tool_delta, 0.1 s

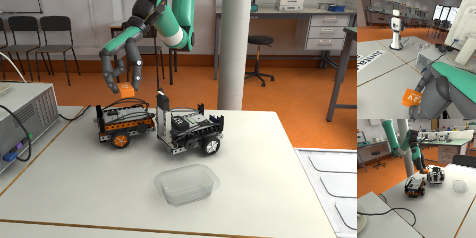R -159 272 762, 12 94 -32, -94 0 -34, 20, tips 21 28 153, 23 83 154, 9 56 78. Camera 479, -1 45 90, 100 2 0

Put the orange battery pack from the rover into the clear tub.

R545519516500500500485t502523494i503478493m500500501
